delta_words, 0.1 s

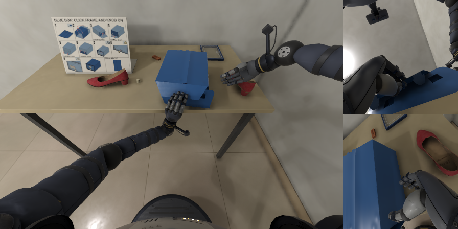R 233 331 503, -87 49 5, 36 58 73, 76, tips 15 1 124, 21 92 126, 4 93 125, -13 93 122, -28 92 108. L 54 368 412, 37 -70 61, 6 67 74, 0, tips 15 -40 124, 22 -51 125, 3 -52 125, -13 -51 122, -27 -49 109. Base. Head 0 50. Camera 459, 0 76 64, 100 0 0

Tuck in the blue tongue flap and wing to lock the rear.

R down 1 away 21 tipnear 6 cw 6 tipleft 3 close 1t501500500i500500500m500499501r500500500l500502499 L left 1 down 1 away 1 tipnear 1 open 1t505467482i497518491m501507496r501507496l501502499 B500500500 E501500
